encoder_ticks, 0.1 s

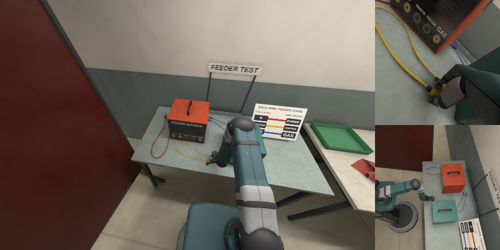R joints -8 67 113 -37 1, 533 79 818, 0 1 -100, 99 12 0, 8, tips 15 31 125, 15 64 126, 6 44 70. Torso joints 797. Base. Camera 18 189 1749, 67 13 -73, 19 -98 0
1962,2808,3334,1628,2055,8,15,31,125,15,64,126,6,44,70,797,0,0,2048

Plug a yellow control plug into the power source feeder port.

1955,2807,3334,1620,1913,0,15,36,124,15,60,125,6,44,68,797,0,0,2048
